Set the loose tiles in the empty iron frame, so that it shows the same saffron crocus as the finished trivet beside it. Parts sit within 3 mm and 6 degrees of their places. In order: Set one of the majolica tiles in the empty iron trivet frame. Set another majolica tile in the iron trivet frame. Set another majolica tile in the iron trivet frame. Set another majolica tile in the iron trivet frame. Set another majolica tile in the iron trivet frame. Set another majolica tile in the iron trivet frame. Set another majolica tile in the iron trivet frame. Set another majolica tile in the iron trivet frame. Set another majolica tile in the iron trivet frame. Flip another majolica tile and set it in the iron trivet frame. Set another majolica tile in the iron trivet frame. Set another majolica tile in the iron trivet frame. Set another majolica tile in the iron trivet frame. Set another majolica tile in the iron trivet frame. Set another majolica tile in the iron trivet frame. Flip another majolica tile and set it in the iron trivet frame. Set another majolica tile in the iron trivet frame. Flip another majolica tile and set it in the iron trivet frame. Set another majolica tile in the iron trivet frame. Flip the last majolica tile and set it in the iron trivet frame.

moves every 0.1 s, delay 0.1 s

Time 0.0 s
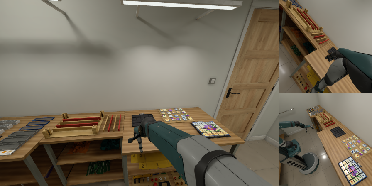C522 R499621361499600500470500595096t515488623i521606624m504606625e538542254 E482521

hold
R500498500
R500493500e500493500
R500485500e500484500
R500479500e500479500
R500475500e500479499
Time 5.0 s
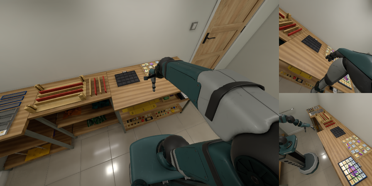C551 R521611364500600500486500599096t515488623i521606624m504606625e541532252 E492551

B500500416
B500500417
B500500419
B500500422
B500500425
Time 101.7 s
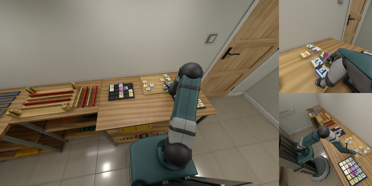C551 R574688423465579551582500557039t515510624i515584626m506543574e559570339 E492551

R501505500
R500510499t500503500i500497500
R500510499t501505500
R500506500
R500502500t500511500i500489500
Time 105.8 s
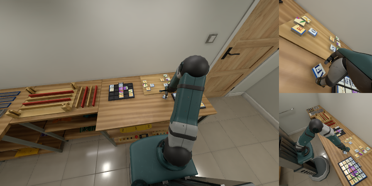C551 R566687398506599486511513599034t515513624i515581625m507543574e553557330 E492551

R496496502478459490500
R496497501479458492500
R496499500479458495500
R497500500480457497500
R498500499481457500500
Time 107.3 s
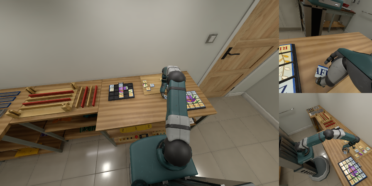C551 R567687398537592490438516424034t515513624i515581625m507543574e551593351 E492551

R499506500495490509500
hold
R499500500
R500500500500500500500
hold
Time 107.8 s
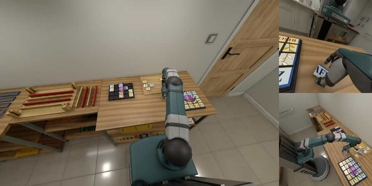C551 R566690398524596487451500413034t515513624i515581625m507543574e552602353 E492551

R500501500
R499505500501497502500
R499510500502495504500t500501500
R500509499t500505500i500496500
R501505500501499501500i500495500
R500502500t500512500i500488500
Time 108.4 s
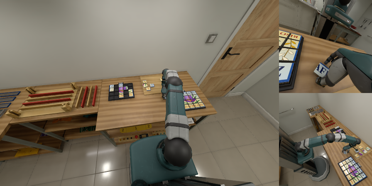C551 R566693398521597489455500410032t515514624i516580625m507543574e552603353 E492551

R500501500t500511500i500488500
Rt500499500i500497500
Rt500502499i500497499m500500499
Rt501507498i501493498m500500497
R500498500t501511498i501491498
R500488500m500500497
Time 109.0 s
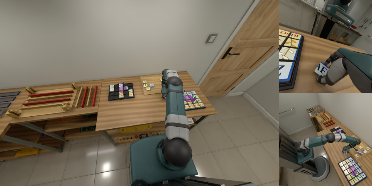C551 R566694398521597490456500410025t515519624i515574625m507543573e552603353 E492551

R497478500501501499500t501511498i501489498m500500497
R481478504504505492500m500500497
R462484509509511485500m500500497
R445490514514517479500m500500497
R436492516517523478500
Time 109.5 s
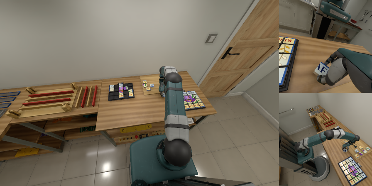C551 R558686400532595494450511414024t515520624i515574625m507543568e546593351 E492551

R433493517520527481500m500500497
R433494518521529485500
R435496519522531489500
R436497520522533493500t500510498m500501498
R436498521522535498500
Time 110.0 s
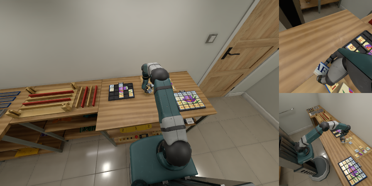C551 R523682410560580501427555458024t515520624i515574625m507543564e525584347 E492551

R435498521521537502500
R436499521520538506500
R436500521518538510500
R437500521517539513500
R437501520516539517500
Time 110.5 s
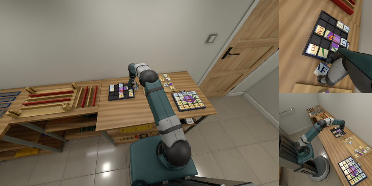C551 R488681420553584489422554533025t515520624i515574625m507544563e512584344 E492551

R437502519514538521500
R438504519512537524500
R439507519510536527500
R442509518508534529500
R453510514505527525500
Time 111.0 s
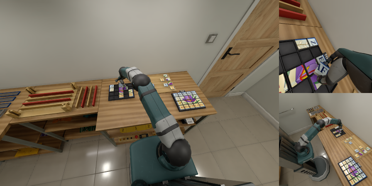C551 R454683430508599487454515587025t515519624i515574625m507544563e502590342 E492551

R466510509503518519500
R482507506502510511500
hold
R500500500501501501500
hold
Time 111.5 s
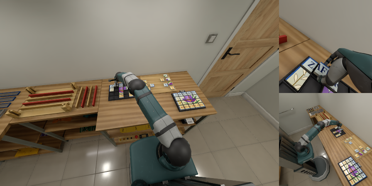C551 R437687435477597494479501598025t515519624i515574625m507544563e498598342 E492551

hold
R500504501500499499500
R500508501
R500509501
R500507500t501508499i501492499m500501500
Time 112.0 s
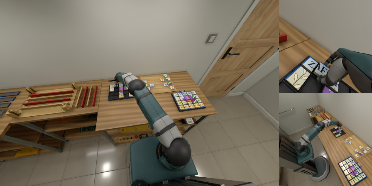C551 R437689435478597494478501598025t515519624i515574625m507544563e498599342 E492551

R501504500t500503500i500497500m500501500
Rt500499500i500501500m500499500
R500501500t500497500i500503500m500499500
Rt500497500i500503500
hold
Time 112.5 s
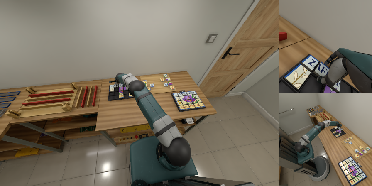C551 R437691435478597495478500598027t514518624i515576625m507544563e498601342 E492551

Rt500498500i500502500m500500504
Rm500499506
R500499500t500497500i500503500m500500508
R500494500m500500506
R503489500t500495500i500505500m500500505
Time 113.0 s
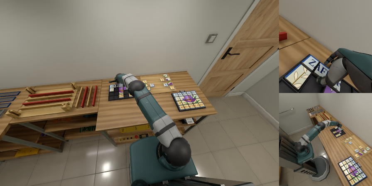C551 R437691435478597495478500598031t514515624i515579625m507543569e498601342 E492551

R519487503501504501500t501496500
R538488506500508503500
R554490509500512504500m500500501
R565491511500515505500
R570493511501516505500
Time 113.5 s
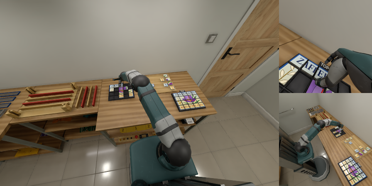C551 R451685438474596498489499599038t515510624i515584625m507543574e504589343 E492551

R571494511501516505500
R571496511501516505500
R571497512501516505500
R571498512501516505500
R571499511501516505500
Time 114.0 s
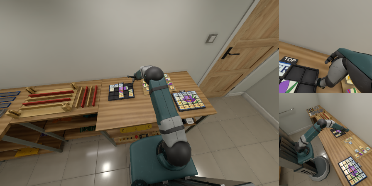C551 R487682444465593509519497598039t515510624i515584625m507543574e520579344 E492551

R571499511502516505500
R572500511502516505500
R571501511502516505500
R571503511503516505500
R571503511503516505500
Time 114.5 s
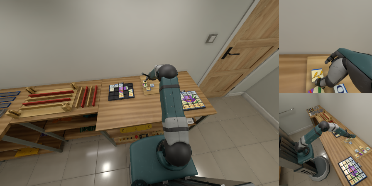C551 R524681450461589523548498588039t515510624i515584625m507543574e536578346 E492551

R571504510503516505500
R571506510503515505500
R570506510504515504500
R570508510504515504500
R567509510504514504500
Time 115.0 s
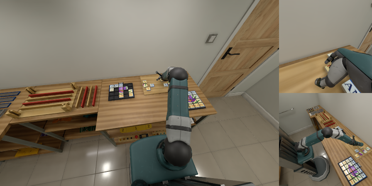C551 R561684456462583540571499570039t515510624i515584625m507543574e552584347 E492551

R556510508503511503500
R541509505502508502500
R522505502502505501500
hold
hold
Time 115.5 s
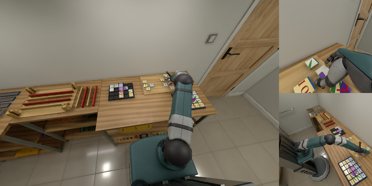C551 R586688460465579550582500557039t515510624i515584625m507543574e562594348 E492551

R501500500
hold
R500501500
R500506499500500500500
R500510499t499501500i500499500
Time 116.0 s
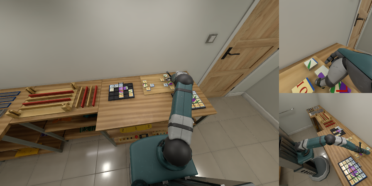C551 R586688460465579551583500556039t515510624i515584625m507543574e563594349 E492551

R500509500t500505500i501495500
R500505500i500495500
R500503500t500512500i500488500
Rt500511500i500488500
Rt500502500i500498500
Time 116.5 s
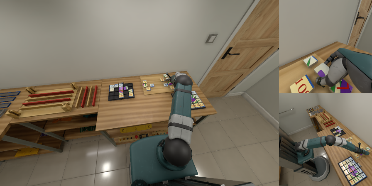C551 R586692460465579551583500556030t515515624i515578625m507543574e563597349 E492551

Rt500501499i501498499
Rt500506499i501493499m500500497
R500500500498499499500t501509499i501490499
R499498502491491492500i501491499m500500497
R499497504483482485500t501511499i501489498m500500497
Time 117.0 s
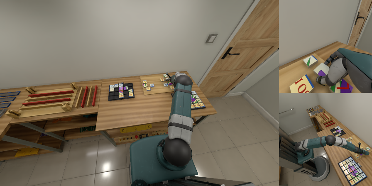C551 R586692460466580550582500557027t515517624i515575625m507543572e563597349 E492551

R498497505481477482500m500500497
R498498505482473481500t501511498i501489498m500500497
R497499504485471480500m500500497
R496499503488470479500
R496500502492470479500m500500497
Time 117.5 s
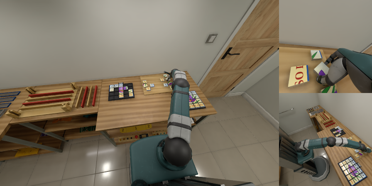C551 R586691461483598510551500586026t516518624i515574625m507543567e562606351 E492551

R496499501494473481500
R497492500497483488500
R496486499499493496500t500510499m500501498
R485481496500498500500
R471480492501498501500
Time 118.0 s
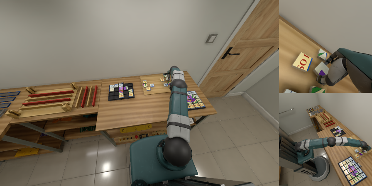C551 R585689461507600499515500599025t516518624i515574625m507544564e560607351 E492551

R455479488502497502500
R445481485502496502500
R439484483501494502500
R437486483501494502500
R436488483501494503500
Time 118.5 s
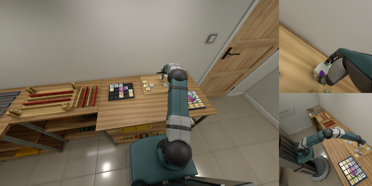C551 R562679455505600502508497600026t515518624i515574625m507544563e550584348 E492551

R436491483501494503500
R436493483501494503500
R436495483501493503500
R436496483501493503500
R435498483501493503500
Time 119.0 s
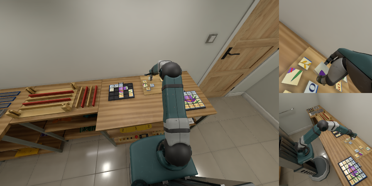C551 R528674446499600505497495600026t515518624i515574625m507544563e536572342 E492551

R435499483501493503500
R435501483501493503500
R436502482501493504500
R435503483501493504500
R435505482501492503500
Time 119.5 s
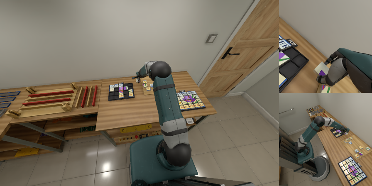C551 R494674437493599507484492598026t515518624i515574625m507544563e522569339 E492551

R436508483501492503500
R437510483500493504500t502510498m500501500
R437511483500493504500
R438514482500493504500
R441516484500493503500
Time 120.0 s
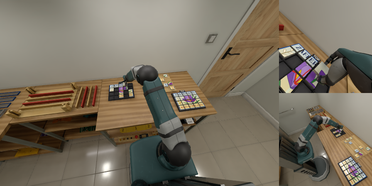C551 R461679428486599507471490595026t516518624i515574625m507545563e508573337 E492551

R453517487500495503500
R468515491500497502500
R483509495
R494503497500499501500
hold
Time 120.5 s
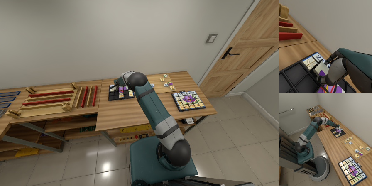C551 R439686423482598505464489593026t516518624i515574625m507545563e498582337 E492551

hold
hold
hold
R501504501
R501507501
R501508501
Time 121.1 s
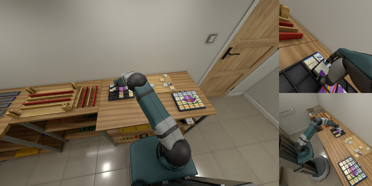C551 R439687423482598505464488593026t516518624i515574625m507545563e498583337 E492551

R500507500t500508499i500492499
Rt500503500i500497500
Rt500499500i500501500
R501500500501500500500t500497500i500503500
Rt500497500
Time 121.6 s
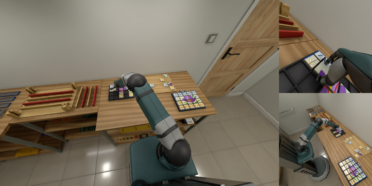C551 R439690423481598505464488592028t516517624i515575625m507545563e498585337 E492551

hold
Rt500499500i500502500m500499505
Rm500500506
R500499500t499498500i500503500m500500506
R500496500m500500506
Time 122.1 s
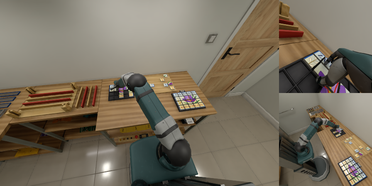C551 R439690423481598506464487592032t516515624i515578625m507545568e498585337 E492551

R503492501500500499500t499495500i500505500
R517488506501500497500t500485500i500515500m500499504
R534485512503500496500
R549485517505500494500
R559487521506499492500
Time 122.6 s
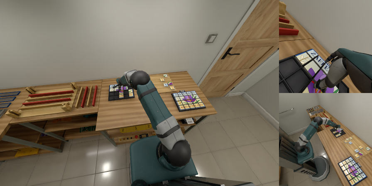C551 R449684426486599509463486592053t515501624i515593626m507544574e501580337 E492551

R564489523506500490500
R566491524505500490500
R566494524505500490500
R566495524505500490500
R567496524504500490500
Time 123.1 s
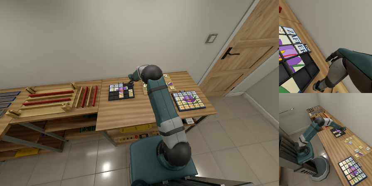C551 R483679438503598519460484590055t515499624i515595625m507544574e515574340 E492551

R567497524504500489500
R567499524504500489500
R567501524503500489500
R567502525503500489500
R567503524503500489500
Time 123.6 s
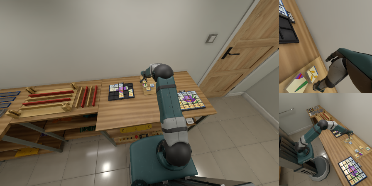C551 R519679451522594525457486589055t515499624i515595625m507544574e529576345 E492551

R566504524503500489500
R566505524502500489500
R566507524502499488500
R566509524501499488500
R565512523501499488500
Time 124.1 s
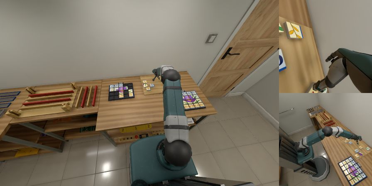C551 R555681464541587529454493588055t515499624i515595625m507544574e543588350 E492551

R562514522501499489500
R551514518501499491500
R537513513500499493500
R519508507
hold
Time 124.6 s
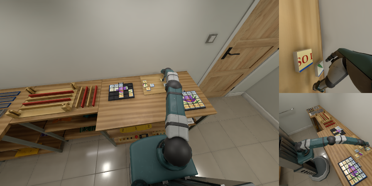C551 R581688473554579529452501588055t515499624i515595625m507544574e554611353 E492551

hold
R500499500
R500501501
R500506500
R500510500t500502500i500499500
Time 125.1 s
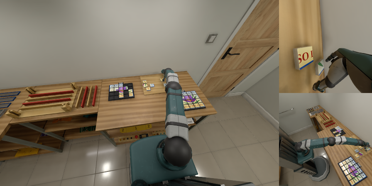C551 R582688474554579530452500588055t515499624i515595625m507544574e555614353 E492551

R500509500t500506501i500496501m500500499
R500506500t500506500i500496500m499500500
Rt500505500i500490500
R500501500t500504500m500500501
Rt500504500i500497500
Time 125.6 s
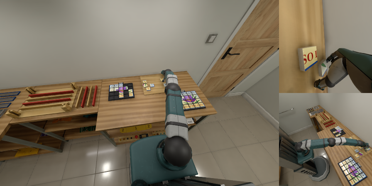C551 R582692474554579530452500588045t515505624i515587626m506544574e555618353 E492551

Rt500504500i500498500
Rt501500500i500499500
Rt500503500i500495500m500500499
Rt500508500i501491499m500500497
Rt500510500i501489499
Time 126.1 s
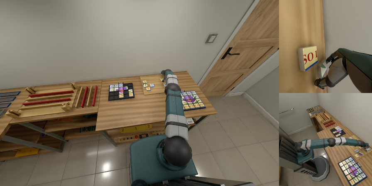C551 R582692474554579530452500588039t515509624i515582626m506544574e555618353 E492551

Rt500499500i500503500m500500501
Rt500496500
hold
hold
hold
Rt500507500i500494500
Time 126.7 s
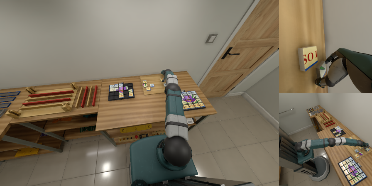C551 R582692474554579530452500588038t515511625i515583625m506544574e555618353 E492551

Rt500513500i500488500
Rt500513500i500488500
Rt500507500i500487500
Rt500501499i501497499
Rt500505498i501493498m500500498
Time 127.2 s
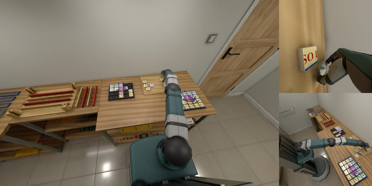C551 R582692474554579530452500588026t515518625i514574626m506544574e555618353 E492551

Rt501511498i502491498m500500497
Rm500500497
R500499500t501512498i501490498m500500497
R500493500m500500497
R498486499m500500497
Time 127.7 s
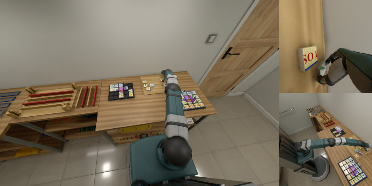C551 R582692474554579529452500588025t515519624i516574625m506544570e555618353 E492551

R487485494499502505500
R474488488497505510500m500500497
R462490484495508515500
R454491480493510517500
R450493479492510518500m500500497
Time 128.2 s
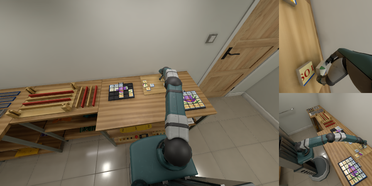C551 R569685468543588521460497592025t515519624i515574625m506544566e551603353 E492551

R451496480492511516500
R460499484493509513500
R472501488495507509500m500501499
R485507494
R494512498
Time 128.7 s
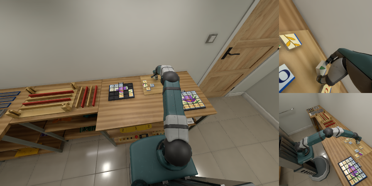C551 R548685459523597506475500597025t515519624i515574625m506544563e543592351 E492551

R499514500500500500500
R500511500
R500509499
R500506500500502502500
R502503501498511508500
